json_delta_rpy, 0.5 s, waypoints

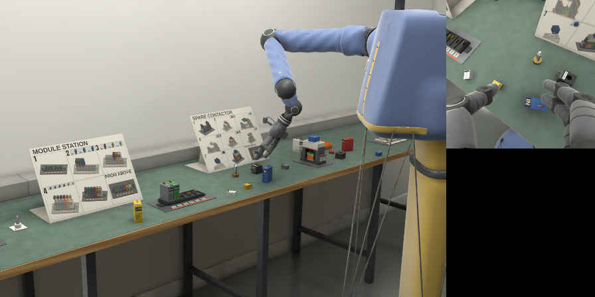R 578 -220 140, 52 -7 -85, -28 -95 -9, 85, tips 0 -54 176, 15 53 178, -15 53 177. Base. Camera 618 2420 853, 5 -97 -25, -100 -5 1

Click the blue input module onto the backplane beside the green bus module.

{"arm": {"position": {"x": -30.6, "y": -27.7, "z": -16.7}, "rotation": {"roll": -4.6, "pitch": 3.1, "yaw": -7.4}, "thumb": {"thumb_x": 0.0, "thumb_y": 0.2, "thumb_z": 0.0}, "index": {"index_x": 0.0, "index_y": -0.3, "index_z": 0.0}, "middle": {"middle_x": 0.0, "middle_y": -0.3, "middle_z": 0.0}}, "base": {"forward": -0.1, "left": -0.7, "turn_left": 0.0}}
